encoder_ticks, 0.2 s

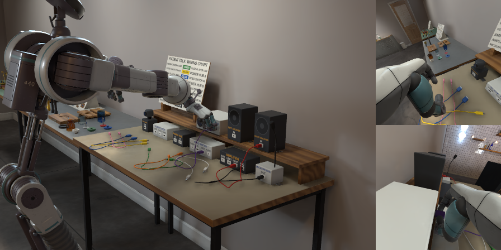R joints 93 -17 -105 26 -128 99 -29, 882 79 919, 35 -16 -92, -14 -98 12, 5, tips 22 41 132, 26 75 137, 9 56 79. L joints 124 78 -122 123 -130 95 -37, 571 512 1036, 25 0 -97, 0 -100 0, 20, tips 24 -30 134, 25 -87 135, 8 -54 93. Torso joints 524. Base. Camera -588 -1732 1571, 57 78 -26, 81 -59 0
3104,1855,858,2342,594,3176,1715,5,22,41,132,26,75,137,9,56,79,3463,2932,656,3449,574,3126,1624,20,24,-30,134,25,-87,135,8,-54,93,524,0,0,2048

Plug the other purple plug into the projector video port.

3100,1840,860,2298,594,3148,1692,0,28,66,118,32,47,118,9,55,80,3460,2928,655,3444,576,3122,1624,20,24,-30,134,25,-87,135,8,-55,93,525,0,0,2048
